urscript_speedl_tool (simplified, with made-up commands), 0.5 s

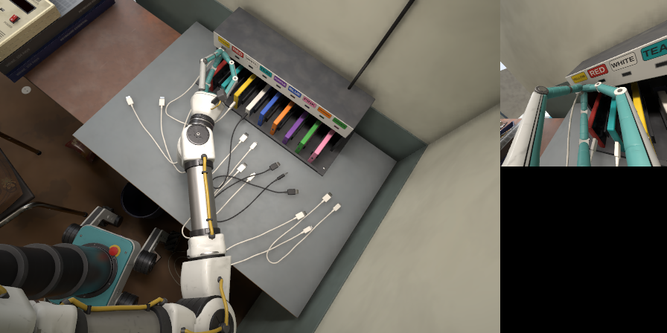R -19 693 537, 20 5 98, 50 86 -14, 1, tips 0 -7 198, 3 1 197, -8 6 199. Base. Camera 841, 8 95 31, 100 -8 0

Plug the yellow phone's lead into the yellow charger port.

speedl(in_tool([0.001, 0.001, 0.004, -0.01, 0.01, 0.01]), a=5)
rq_move(252)
set_thumb([0.000, 0.000, 0.000])
set_index([0.000, 0.000, 0.000])
set_middle([0.000, 0.000, 0.000])
set_base([0.000, 0.000, 0.000])
